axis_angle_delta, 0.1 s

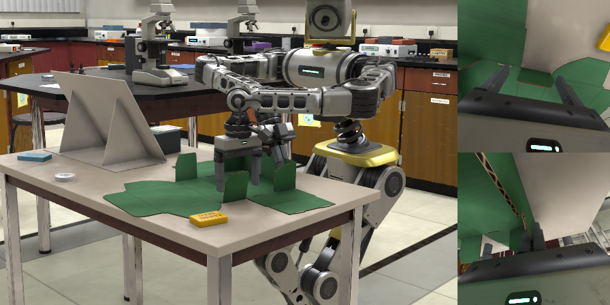R 350 177 49, 0 50 -87, -100 -1 -1, 3. L 539 234 46, -1 0 -100, 100 1 -1, 94. Base. Camera 1382 1453 454, -54 -81 -22, -83 55 1

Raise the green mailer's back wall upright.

right position: 0.0 0.0 -0.1; rotation: -0.69 0.72 -0.02 0.4; gripper: 0.0
left position: -0.1 0.1 -0.9; rotation: 0.49 -0.87 0.06 0.3
base: 0.0 0.0 0.0
